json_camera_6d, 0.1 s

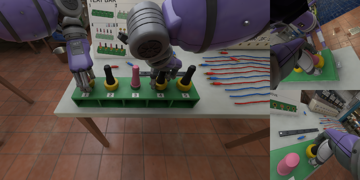R 93 -32 383, 0 64 77, 79 -47 40, 56, tips 14 11 124, 24 82 126, 6 82 126, -10 42 59. L -176 -30 384, -1 64 77, -32 -73 61, 56, tips 16 -11 124, 24 -82 125, 7 -82 125, -10 -42 59. Base. Head 0 50. Camera 1169, 0 -64 -77
{"right": {"position": [0.093, -0.032, 0.383], "rotation": [-0.618, -0.604, 0.504, 0.786, -0.471, 0.400], "gripper": 0.056, "thumb": [0.014, 0.011, 0.124], "index": [0.024, 0.082, 0.126], "middle": [0.006, 0.082, 0.126], "ring": [-0.010, 0.042, 0.059]}, "left": {"position": [-0.176, -0.030, 0.384], "rotation": [-0.949, 0.236, -0.211, -0.316, -0.729, 0.607], "gripper": 0.056, "thumb": [0.016, -0.011, 0.124], "index": [0.024, -0.082, 0.125], "middle": [0.007, -0.082, 0.125], "ring": [-0.010, -0.042, 0.059]}, "base": [0.000, 0.000, 0.000], "head": [0.000, 0.874]}

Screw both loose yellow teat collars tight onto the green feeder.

{"right": {"position": [0.093, -0.032, 0.383], "rotation": [-0.918, -0.304, 0.253, 0.396, -0.702, 0.592], "gripper": 0.056, "thumb": [0.015, 0.011, 0.124], "index": [0.024, 0.083, 0.126], "middle": [0.006, 0.082, 0.126], "ring": [-0.010, 0.041, 0.064]}, "left": {"position": [-0.176, -0.030, 0.384], "rotation": [-0.676, 0.562, -0.477, -0.737, -0.525, 0.426], "gripper": 0.057, "thumb": [0.015, -0.011, 0.124], "index": [0.024, -0.082, 0.125], "middle": [0.006, -0.082, 0.125], "ring": [-0.010, -0.041, 0.064]}, "base": [0.000, 0.000, 0.000], "head": [0.000, 0.874]}
